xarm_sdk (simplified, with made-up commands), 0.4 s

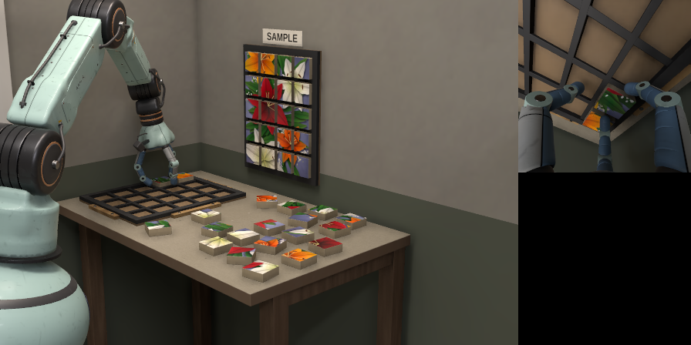R 490 334 32, 15 -8 -99, 4 100 -7, 67, tips 0 -42 147, 35 21 146, -35 21 146. Base. Camera -568 -1231 542, 64 72 -26, 75 -67 -1
arm.set_servo_cartesian([490.2, 334.1, 32.5, -175.8, 8.6, 178.6])
arm.set_gripper_position(398)
arm.move_thumb(0.0, -41.9, 146.6)
arm.move_index(35.2, 20.9, 146.0)
arm.move_middle(-35.1, 21.1, 146.2)
base.move(0.0, 0.0, 0.0)

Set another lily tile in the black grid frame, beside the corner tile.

arm.set_servo_cartesian([490.7, 334.1, 34.0, -175.7, 8.6, 178.6])
arm.set_gripper_position(427)
arm.move_thumb(0.0, -41.9, 146.4)
arm.move_index(36.8, 21.7, 146.9)
arm.move_middle(-39.1, 23.0, 147.2)
